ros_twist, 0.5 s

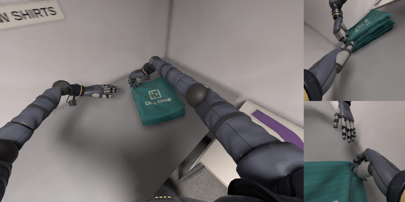R 711 12 108, 5 13 -99, 35 92 14, 0, tips 16 45 121, 19 61 126, 4 59 125, -13 55 122, -27 56 109. L 638 205 84, 12 -22 -97, -34 91 -25, 30, tips 56 -104 74, 27 -144 96, 4 -153 102, -17 -145 97, -40 -123 85. Base. Head -9 49. Camera 128 -12 613, 65 -10 -75, -15 -99 0

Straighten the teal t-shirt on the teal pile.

right_twist: {linear: {x: 0.003, y: 0.014, z: 0.008}, angular: {x: 0.00, y: 0.00, z: 0.00}}
right_gripper: {position: 0.023}
right_thumb: {thumb_x: -0.007, thumb_y: -0.087, thumb_z: 0.026}
right_index: {index_x: 0.004, index_y: 0.050, index_z: 0.013}
right_middle: {middle_x: 0.000, middle_y: 0.033, middle_z: 0.006}
right_ring: {ring_x: 0.000, ring_y: 0.026, ring_z: 0.001}
right_little: {little_x: 0.000, little_y: 0.025, little_z: 0.000}
left_twist: {linear: {x: 0.000, y: 0.000, z: 0.000}, angular: {x: 0.00, y: 0.00, z: 0.00}}
left_gripper: {position: 0.030}
left_thumb: {thumb_x: 0.000, thumb_y: 0.000, thumb_z: 0.000}
left_index: {index_x: 0.000, index_y: 0.000, index_z: 0.000}
left_middle: {middle_x: 0.000, middle_y: 0.000, middle_z: 0.000}
left_ring: {ring_x: 0.000, ring_y: 0.000, ring_z: 0.000}
left_little: {little_x: 0.000, little_y: 0.000, little_z: 0.000}
cmd_vel: {linear: {x: 0.000, y: 0.000}, angular: {z: 0.000}}
head: {pan: 0.00, tilt: 0.00}
